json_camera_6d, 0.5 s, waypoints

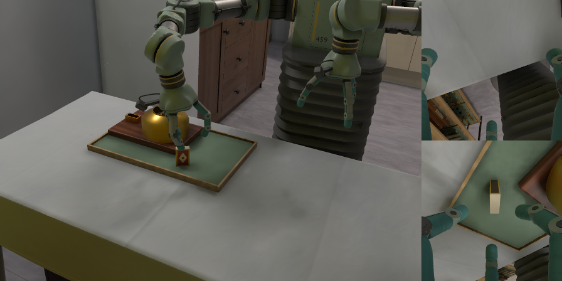R -60 -11 1141, 19 83 52, 33 -56 76, 69, tips 0 -43 147, 37 21 147, -37 21 147. L 312 -84 1135, -4 87 50, -95 -19 26, 142, tips 0 82 147, 71 -41 147, -71 -41 147. Base. Camera 1408, 4 -87 -49
{"right": {"position": [-0.060, -0.011, 1.141], "rotation": [-0.923, -0.030, 0.384, 0.335, -0.555, 0.761], "gripper": 0.069, "thumb": [0.000, -0.043, 0.147], "index": [0.037, 0.021, 0.147], "middle": [-0.037, 0.021, 0.147]}, "left": {"position": [0.312, -0.084, 1.135], "rotation": [-0.319, 0.460, -0.829, -0.947, -0.187, 0.260], "gripper": 0.142, "thumb": [0.000, 0.082, 0.147], "index": [0.071, -0.041, 0.147], "middle": [-0.071, -0.041, 0.147]}, "base": [0.000, 0.000, 0.000]}

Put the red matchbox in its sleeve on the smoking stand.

{"right": {"position": [-0.060, -0.004, 1.146], "rotation": [-0.923, -0.029, 0.383, 0.335, -0.551, 0.764], "gripper": 0.065, "thumb": [0.000, -0.038, 0.147], "index": [0.033, 0.019, 0.147], "middle": [-0.033, 0.019, 0.147]}, "left": {"position": [0.312, -0.084, 1.136], "rotation": [-0.319, 0.460, -0.829, -0.947, -0.188, 0.260], "gripper": 0.142, "thumb": [0.000, 0.082, 0.147], "index": [0.071, -0.041, 0.147], "middle": [-0.071, -0.041, 0.147]}, "base": [0.000, 0.000, 0.000]}
